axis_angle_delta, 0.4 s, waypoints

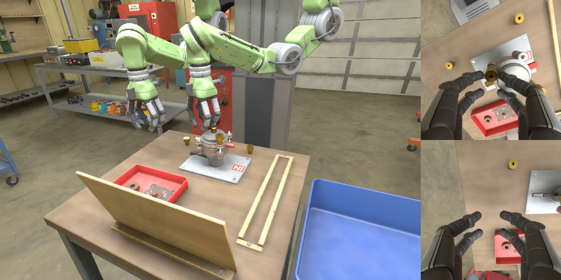R 450 -218 946, 0 1 -100, 0 100 1, 32, tips 18 -24 147, 18 24 147, -18 24 147, -18 -24 147. L 393 -41 953, 0 0 -100, 43 90 0, 25, tips 18 20 147, 18 -21 147, -18 -20 146, -18 20 147. Base. Camera 973 296 1251, -77 -42 -47, -45 89 -5

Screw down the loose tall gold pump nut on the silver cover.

right position: 0.0 0.0 0.0; gripper: 3.1; thumb: 0.0 0.0 0.0; index: 0.0 0.0 0.0; middle: 0.0 0.0 0.0; ring: 0.0 0.0 0.0
left position: 0.1 0.2 -0.1; rotation: 0.01 0.01 1.00 6.0; thumb: 0.0 0.0 -0.1; index: 0.0 0.0 0.0; middle: 0.0 0.1 0.0; ring: 0.0 -0.1 -0.1
base: 0.0 0.0 0.0
